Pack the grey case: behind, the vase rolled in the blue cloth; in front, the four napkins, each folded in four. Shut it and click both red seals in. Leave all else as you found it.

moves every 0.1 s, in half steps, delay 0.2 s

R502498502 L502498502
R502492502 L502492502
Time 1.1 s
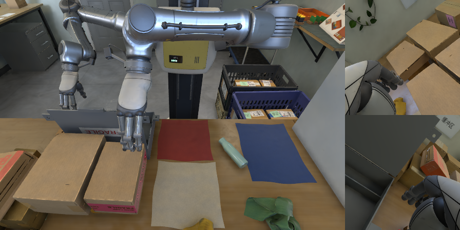C544 R392629404500600500491500400104t509490633i525612635m507613635r489613631e369559513 L475587329500600500510500600104t509510633i525388635m506387635r489387631e564537370

R502478502e500480496 L502478502e496484500
R502462502e500464496 L504462502e498466500
R504450502e500456496 L504450504e496458500
R504450502e500460498 L504452504e496460500
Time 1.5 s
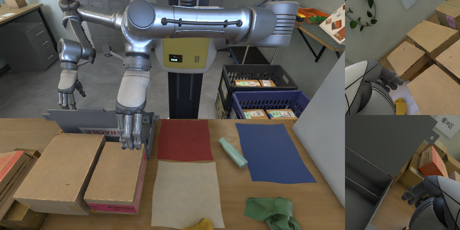C544 R392625404501600500491500400104t509490633i525612635m507613635r489613631e369556513 L475583329500600500510500600104t509510633i525388635m506387635r489387631e564533370

R502456502e498460496 L502456502e494462500
R500462502e498458494 L502462502e496464498
R500474502e498458492 L502474502e496470496
R502488502 L502488502
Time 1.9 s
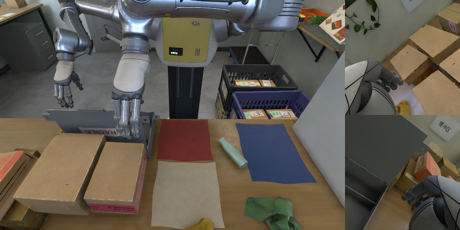C544 R392616404501600500491500400104t509490633i525612635m507613635r489613631e369547513 L475574329500600500510500600104t509510633i525388635m506387635r489387631e564524370

hold
hold
hold
hold
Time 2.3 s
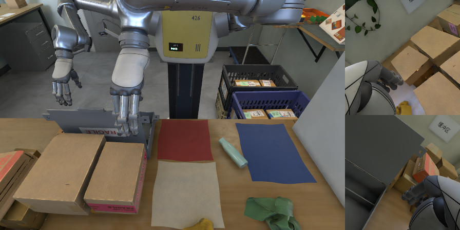C544 R392615404501600500491500400104t509490633i525612635m507613635r489613631e369544512 L475572329500600500510500600104t509510633i525388635m506387635r489387631e564522370

B498501502
B489503513
B475507530
B460510546
B451512556
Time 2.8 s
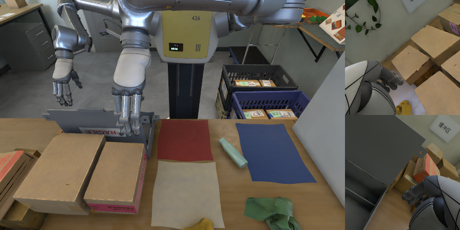C544 R395615403501600501493501400104t509490633i525612635m507613635r489613631e370544511 L479573330501600501507499600104t509510633i525388635m507387635r489387631e571521377

B448512559
B453511555
B463509543
R496504492 B478506527
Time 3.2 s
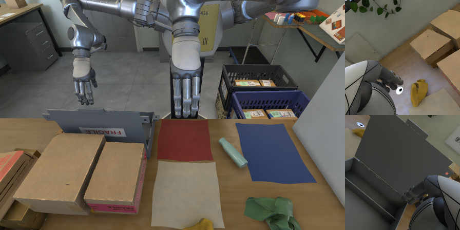C544 R419614406500600500510500400104t509490633i525612635m507613635r489613631e374544507 L514571348500600500491500600104t509510633i525388635m506387635r489387631e595521408

hold
hold
hold
hold
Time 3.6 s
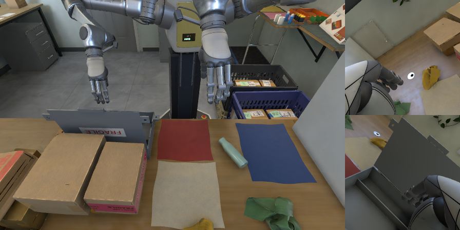C544 R427614407500600500516500401104t509490633i525612635m507613635r489613631e376544504 L525572355500600500484500599104t509510633i525388635m506387635r489387631e600522417

hold
hold
hold
hold
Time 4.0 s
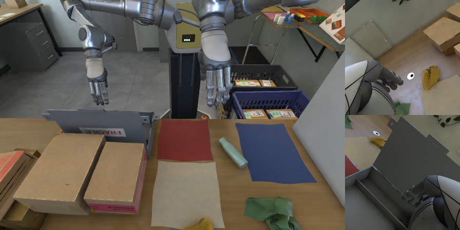C544 R427614407500600500516500401104t509490633i525612635m507613635r489613631e376544505 L525572355500600500484500599104t509510633i525388635m506387635r489387631e601522417

hold
hold
L510502506500504500500
L518510506500510500500t500499500i500501500m500501500r500501500
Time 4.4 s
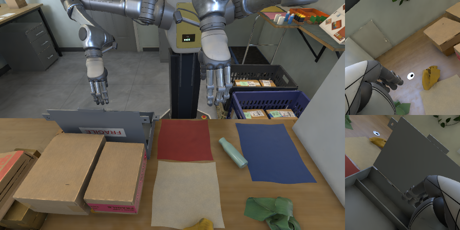C544 R426615406500600501516500401104t509490633i525612635m507613635r489613631e376544505 L525573354500600500484500599104t509510633i525388635m506387635r489387631e601522417

L528522504500518500500t500495501i500503501
L538530502500524500500t500498500i500501500r500501500
L544538504500528502500i500501500m500502500r500502500
L546544506500530502500t500500499i500501500
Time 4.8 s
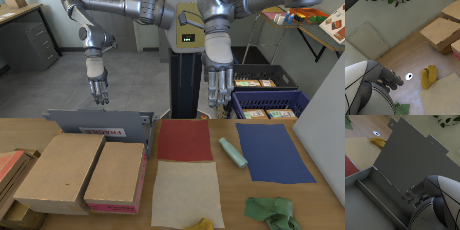C544 R426614406501600500516500401104t509490633i525612635m507613635r489613631e376544505 L529576355501600500494500600102t509507634i525389635m506388635r489388631e609525417

L546550508500532500500t500499500i500501500m500503500r500502500
L546552508500532500500t500498500i500502500
L544554506500532502500i500502500m500502500r500502500
L542556506500532502500t500498500m500502500
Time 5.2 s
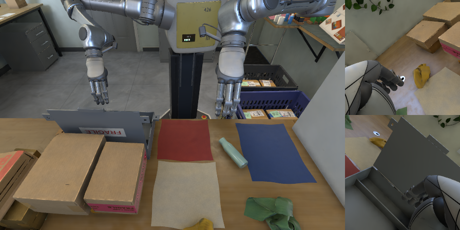C544 R427614406501600500516500401104t509490633i525612635m507613635r489613631e376544505 L539586356501600500517500599099t509506633i525391635m506391635r489390631e623534420

L542558506500532500500i500502500m500502500r500503500
L540560508500532500500t500498500r500502500
L538562508500532502500t500496501r500503500
L536560508500532502500t500498500i500501500m500502500
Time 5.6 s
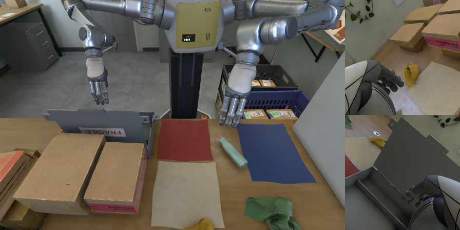C544 R427614406501600500516500401104t509490633i525612635m507613635r489613631e376544505 L547599356500600500541500591094t510504633i525394635m506393635r489393631e635545423

L530554508500530500500t500497500m500501500r500502500
L524548508500526500500t500490501i500505501m500503500e516528512
L518536506500518500500t500498500i500502500m500503500r500503500e506468506
L512518502t500497500m500501500r500503500e494456498
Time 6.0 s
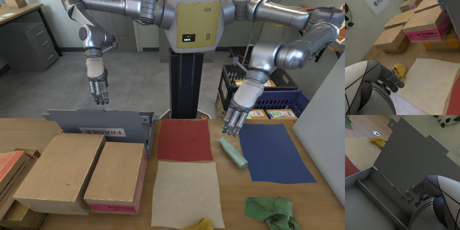C544 R427614406500600500516500401104t509490633i525612635m507613635r489613631e376544505 L554612357500600500561500579089t510500634i525395636m506395635r489395631e641554427

Lt500491500i500504500m500503500e498480500
Lt500502500i500501500m500502500
hold
hold
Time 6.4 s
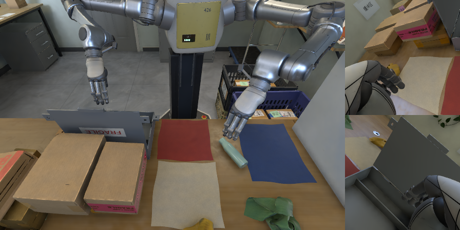C544 R426614406501600500516500401104t509490633i525612635m507613635r489613631e376544505 L556616357500600500565500576077t512492634i525400636m506398635r489398631e641548427

hold
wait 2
L502496506
hold
L502496504
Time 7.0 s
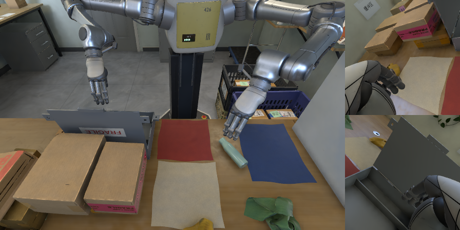C544 R426614406500600500516500401104t509490633i525612635m507613635r489613631e376544505 L556616358500600500565500576083t511498634i525399636m506399635r489398631e641548427

hold
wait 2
L500498504502500502500
L492498508506496508500
L480498516510490514500e498508498
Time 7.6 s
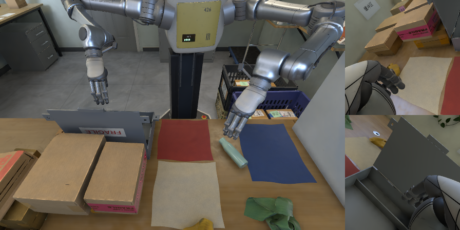C544 R426614406500600500516500401104t509490633i525612635m507613635r489613631e376544505 L556615358500600500565500576083t511498634i525399636m506399635r489398631e641548427

L466496524518484524500e498506498
L454494532526478534500e498510498
L444490536534472540500e496518496
L434482538544466548500e494526496
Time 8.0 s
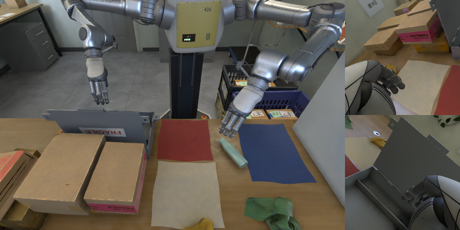C544 R426614406500600501516500401104t509490633i525612635m507613635r489613631e376544505 L550615362486598510558500582083t511498634i525399636m506399635r489398631e641549427

L428472538554460554500e496526496
L428466534564454558500e496530494
L430456524574446562500e494534494
L436454512584440563500e496540498
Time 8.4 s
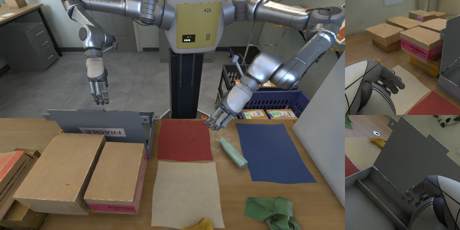C544 R426614406500600501516500401104t509490633i525612635m507613635r489613631e376544505 L533609371447578533536485592083t511498634i525399636m506399635r489398631e640553426

L446454496594436563500e494544498
L460458480602434563500e494540498
L474464462610430565500e494538498
L488474442616426563500e492538498
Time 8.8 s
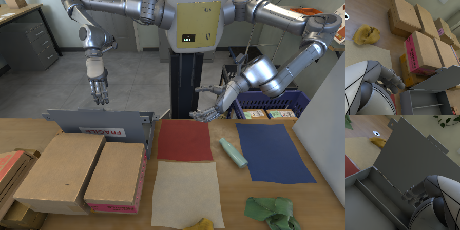C544 R426614406500600501516500401104t509490633i525612635m507613635r489613631e376544505 L518597372407519532513437576083t511498634i525399636m506399635r489398631e639561425

L500482426618424561500e488530496
L511494418618422559500e486516494
L524518420618420555500
L534544432618418551500
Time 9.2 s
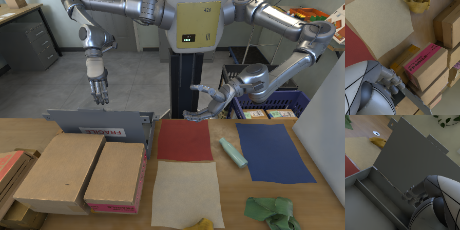C544 R426614406500600500516500401104t509490633i525612635m507613635r489613631e376544505 L516590355409471471527404511083t511498634i525399636m506399635r489398631e637566424

L538570454620418547500
L542590480618420541500
L548600504614422535500e488504494
L558598520608424531500e498504500
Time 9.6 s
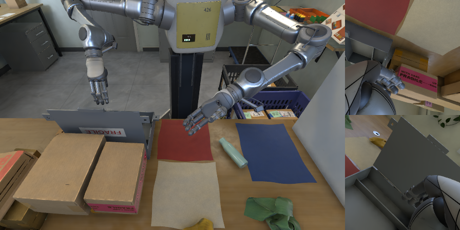C544 R426614406500600500516500401104t509490633i525612635m507613635r489613631e376544505 L524603339454502411568437463083t511498634i525399636m506399635r489398631e634566423

L572586528598424529500e508500504
L584568527588426527500e520502512
L588552527580430526500e526508518
L584538531572436524500
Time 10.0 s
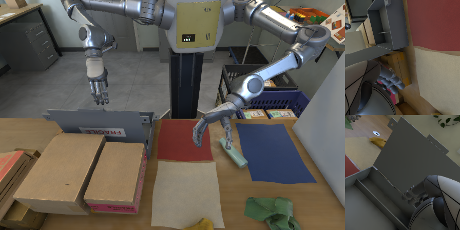C544 R426614406500600500516500401104t509490633i525612635m507613635r489613631e376544505 L540627343496565424596483480083t511498634i525399636m506399635r489398631e636568424

L572528538562444522500
L558518538554452520500e528506520
L546510536548460518500
L534508534540468514500
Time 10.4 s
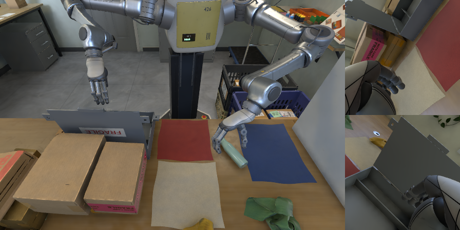C544 R427614406500600500516500401104t509490633i525612635m507613635r489613631e376544505 L557636352507595468598500521083t511498634i525399636m506399635r489398631e643569429

L524504528530476510500
L516502520522484508500
L510498512512492504500
hold
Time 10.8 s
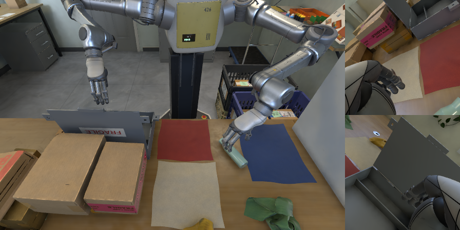C544 R426614406500600500516500401104t509490633i525612635m507613635r489613631e376544505 L563638359501600496590501543083t511498634i525399636m506399635r489398631e647570432

L502498504502500500500
hold
hold
hold
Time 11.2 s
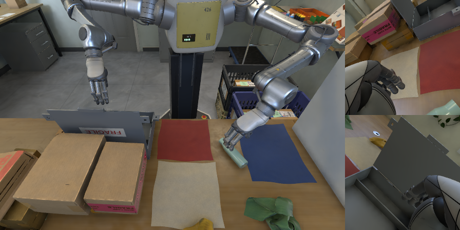C544 R426614406500600500516500401104t509490633i525612635m507613635r489613631e376544505 L564638360500600501589500545083t511498634i525399636m506399635r489398631e647569432

hold
hold
L502498500
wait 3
L502508504
L504520504m500502500r500502500
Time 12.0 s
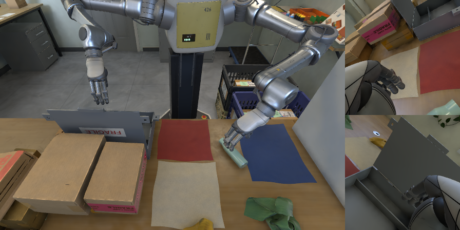C544 R426614406500600500516500401104t509490633i525612635m507613635r489613631e376544505 L564638360500600500589500545083t511498634i525399636m506399635r489398631e647569432

L508532504t500498500i500501500m500501500
L508540504t500486500i500507500m500504500r500504500
L508546506t500499500i500502500m500503500
L506548504t500499500i500503500m500504500r500503500
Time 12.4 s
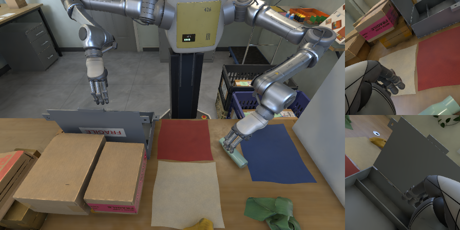C544 R426614406500600500516500401104t509490633i525612635m507613635r489613631e376544505 L565645360500600501589499545077t511494634i525401636m506401635r489401631e646573432

L504546504t500495500i500503500r500502500
L502542502t501482499i500509500m500505500r500503500
L502538502t500501500i500500499m500502500r500502500
L502534502t499504500i500499500r500502500
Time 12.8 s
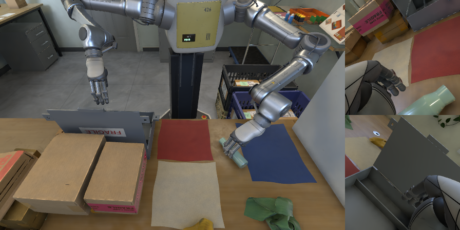C544 R426614406500600500516500401104t509490633i525612635m507613635r489613631e376544505 L566655360500600501589500545063t513485634i525407636m506405635r489404631e645579433

L502528504t499508500i500498500m500501500
L502522504i500501500r500501500
L502514502
L500508502
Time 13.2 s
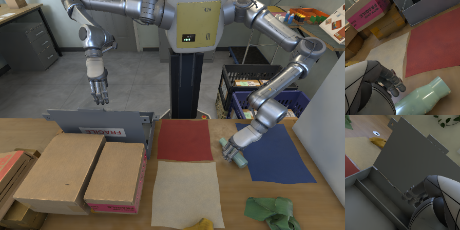C544 R426614406500600500516500401104t509490633i525612635m507613635r489613631e376544505 L566662360500600501589500545067t512491634i525407635m506407635r489406631e644583433

hold
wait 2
Lt500498500i500504500m500503500r500504500
Lt501495500i500507500m500507500r500507500
Lt501491500i500510500m500510500r500510500
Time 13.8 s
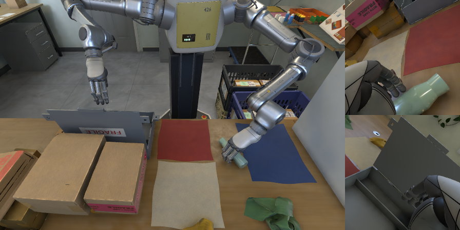C544 R426614406500600500516500401104t509490633i525612635m507613635r489613631e376544505 L566663360500600500589500545067t512491634i525407635m506407635r489406631e643584433

Lt502490500i500510500m500511500r500510500
Lt502490500i500511500m500511500r500510500
Lt502490500i500511500m500510500r500511500
Lt502491500i500505500m500505500r500505500
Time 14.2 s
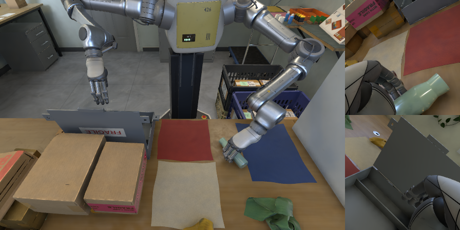C544 R426614406500600500516500401104t509490633i525612635m507613635r489613631e376544505 L566663360500600500589500545045t513481634i525419635m506420635r489418631e643584433

Lt500496499i500501499m500500499r499500500
Lt501488497i500504499m500501499r500501500
Lt501481495i499509498m500504498r500503499
Lt501481495i499511497m500506498
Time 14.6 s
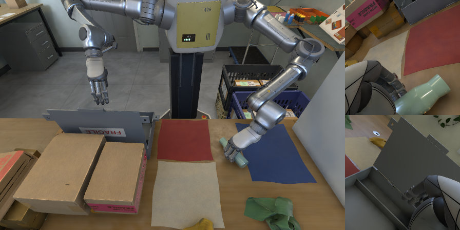C544 R426614406500600500516500401104t509490633i525612635m507613635r489613631e376544505 L566663360500600500589500545039t514478635i525423635m506423635r488423632e643584433

Lt501480495i499513497m500508498
Lt501480495
Lt501480495
Lt501480495
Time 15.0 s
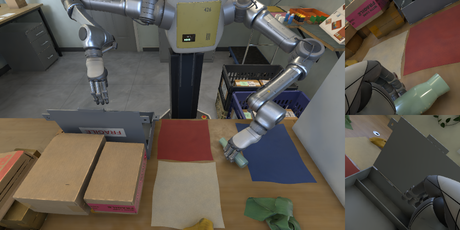C544 R426614406500600500516500401104t509490633i525612635m507613635r489613631e376544505 L566663360500600500589500545036t514477634i525424635m506424635r489424631e643584433

Lt501480495
Lt501479495
Lt501479495
Lt501479495
Lt501479495
Lt501479495
Lt501479495
L502490502498498500500t501479495
L506478502498496500500t501479495
L510464504500492500500t501479495
L516448504500490500500t501479495
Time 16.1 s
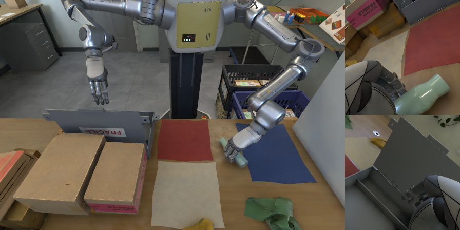C544 R426614406500600501516500401104t509490633i525612635m507613635r489613631e376544505 L566662360500600500589500546036t514477634i525425635m506424635r489424631e644583434

L522450506500484500500t501480495
L528466508500478500500t501480495
L534482510500472502500t501479495e528496524
L540490512500470502500t501479495
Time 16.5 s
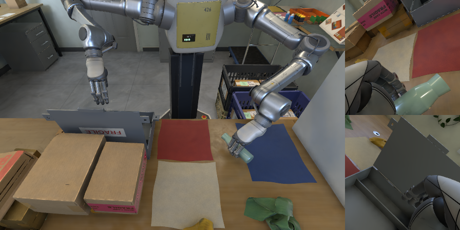C544 R426614406501600500516500401104t509490633i525612635m507613635r489613631e376544505 L570653361500600500584500554036t514477634i525425635m506424635r489424631e650580437

L546494516500468500500t501479495
L550496518500466500500t501480495
L554496518500466500500t501480495
L556496520500466500500t501480495
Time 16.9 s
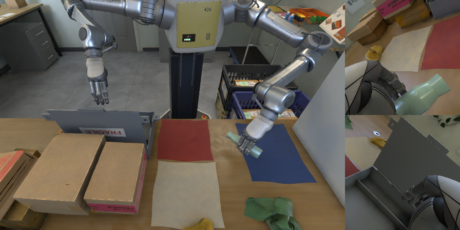C544 R427614406500600501516500401104t509490633i525612635m507613635r489613631e376544505 L579651363500600500569500572036t514477634i525425635m506424635r489424631e657582445

L558498520500468500500t501479495
L558498520500468500500t501479495
L558498520500466500500t501479495
L556498522500466500500t501480495
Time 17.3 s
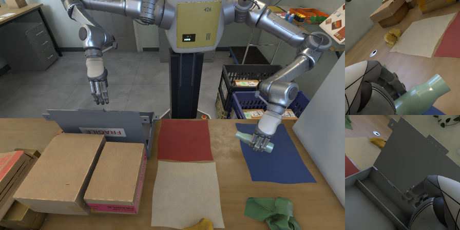C544 R426614406501600500516500401104t509490633i525612635m507613635r489613631e376544505 L591651367500600500549500587036t514477634i525425635m506425635r489424631e664585454

L554498520500468500500t501480495
L550500520500468498500t501480495
L550510520500470498500t501480495e512510528
L548524520500472500500t501479495e510514528
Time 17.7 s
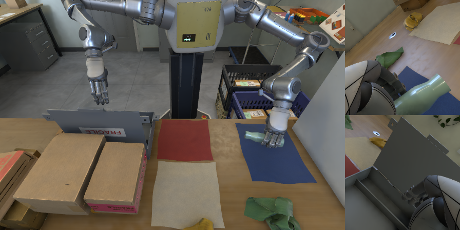C544 R427614406500600500516500401104t509490633i525612635m507613635r489613631e376544505 L603651371499600500525500597036t514477634i525425635m506425635r489424631e668588463

L538534516500476500500t501480495
L522536510500484500500t501480495
L510532506500492500500t501480495
L502524502500496500500t501480495
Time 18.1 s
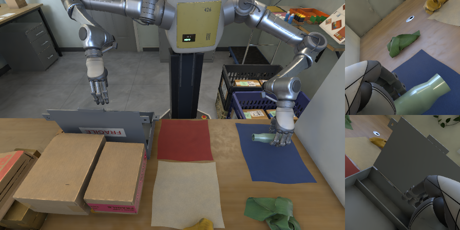C544 R427614406500600500516500401104t509490633i525612635m507613635r489613631e376544505 L612656374500600500506500600036t514477634i525425635m506425635r489424631e669592468

L500516502t501480495
L500510502500500498500t501480495
L500506502t501480495
Lt501480496
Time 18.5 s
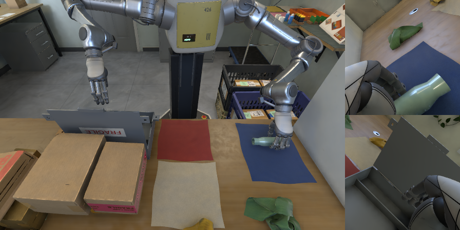C544 R427614406500600500516500401104t509490633i525612635m507613635r489613631e376544505 L613662374500600500503500600036t514477634i525425635m506425635r489424631e668595469

Lt501480496r501503499
Lt501480495
Lt501479495
Lt501479495r500502500
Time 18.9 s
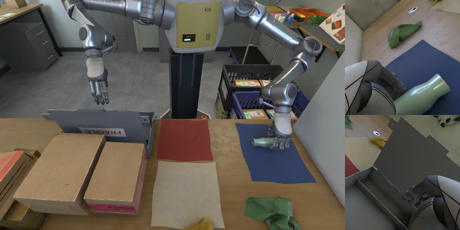C544 R427614406500600500516500401104t509490633i525612635m507613635r489613631e376544505 L613662374500600500503500600036t514477634i525425635m506425635r489424631e668596468

L500498502t501479495
L500500502t501479495
Lt501479495r500503499
Lt501479495
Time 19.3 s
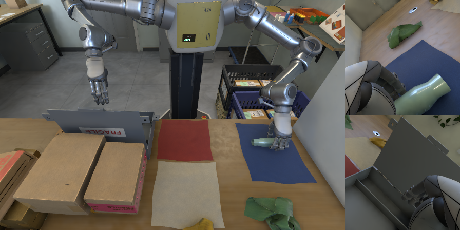C544 R427614406500600500516500401104t509490633i525612635m507613635r489613631e376544505 L612663374500600500503500600036t514477634i525425635m506425635r489424631e668596468

Lt501479495
Lt501479495
Lt500489498i499506499m500503499r500501500
Lt500499500i500501500m500501500r500500501
Lt500501500i500499500m500499500r500499500
hold
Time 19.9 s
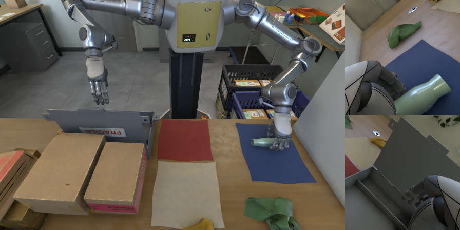C544 R427614406500600500516500401104t509490633i525612635m507613635r489613631e376544505 L612663374500600500503500600038t514478634i525424635m507424635r489423631e668596468

L502498502t500500499i500499500m500499500r500499499
Li500499500m500499500r500498500
Lt499504500i500495500m500495500r500495500
Lt499508501i500490500m500491500r500491500
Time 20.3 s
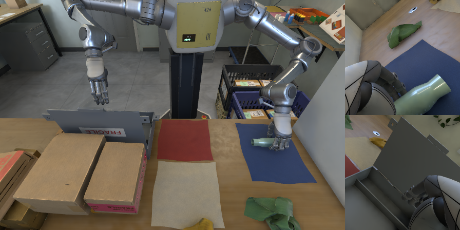C544 R427614406500600500516500401104t509490633i525612635m507613635r489613631e376544505 L613663374500600500503500600041t514480633i525423636m507423636r489422631e668596469

Lt499508501i500490500m500490500r500490500
Lt499504500
Lr499497500
Lt500499500
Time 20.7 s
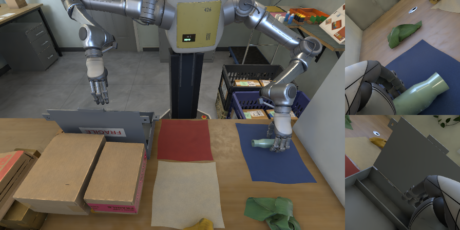C544 R427614406500600500516500401104t509490633i525612635m507613635r489613631e376544505 L613663374500600500503500600059t512488634i525412636m507412636r489411631e668596469

hold
hold
L500488502
L500478502
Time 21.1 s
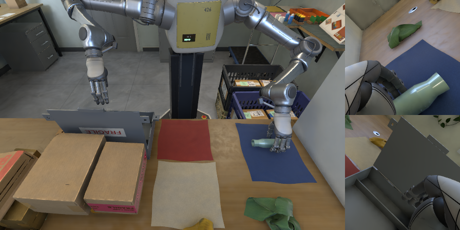C544 R427614406500600500516500401104t509490633i525612635m507613635r489613631e376544505 L613663374500600500503500600059t512487634i525412636m507411636r488411631e668596469

L502468502
L502460504
L502460504
L504468508t500498500i500502500m500502500r500502500
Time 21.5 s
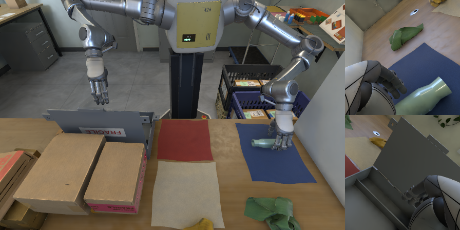C544 R427614406500600500516500401104t509490633i525612635m507613635r489613631e376544505 L613657374500600500503500600059t512487634i525412636m507411636r488411631e669592468

L514478522500498500500t500495500i499503500
L524486536498496500500t500499500i500501500r500501500e520480530
L532492550498494502500t500499500i500501500r500502500
L536494560498494502500t500494499i500504499m500503499r500504500
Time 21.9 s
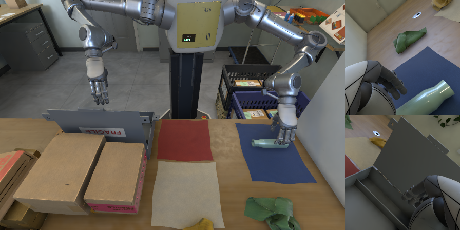C544 R427614406500600501516500401104t509490633i525612635m507613635r489613631e376544505 L615652378501600499502501600054t513484634i525414636m507413636r488412631e673588472

L534496558t500499500i500502500m500502500r500501500
L530500552500496500500t500497500i500504500m500504500r500503500
L526514544500496500500t500496500i500502500m500501500r500503500
L520528538t500499500i500501500m500501500r500501500
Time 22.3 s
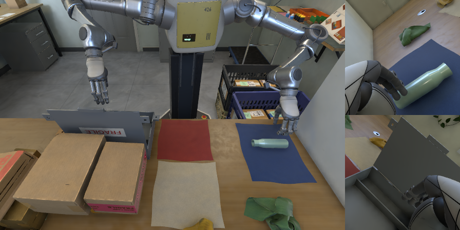C544 R427614406500600500516500401104t509490633i525612635m507613635r489613631e376544505 L623651390500600498498502600049t513482634i525417635m507416635r488415631e678584484

L518538532500498500500r500503500
L514540526t500496499i500503500m500502500
L508534520t500499500i500501500m500501500r500501500
L504524514t500499500r500501500
